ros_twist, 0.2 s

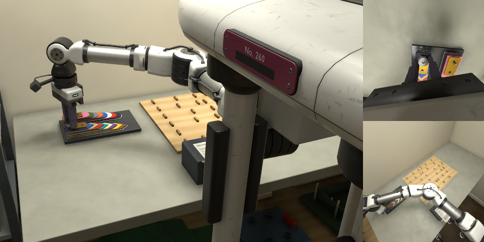R 791 315 58, -1 -1 -100, 96 29 -1, 25. Base. Camera -343 438 620, 82 -35 -45, -39 -92 1

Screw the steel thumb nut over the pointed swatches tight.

twist: {linear: {x: 0.001, y: 0.002, z: 0.000}, angular: {x: -0.03, y: -0.04, z: -1.90}}
gripper: {position: 0.014}
cmd_vel: {linear: {x: 0.000, y: 0.000}, angular: {z: 0.00}}
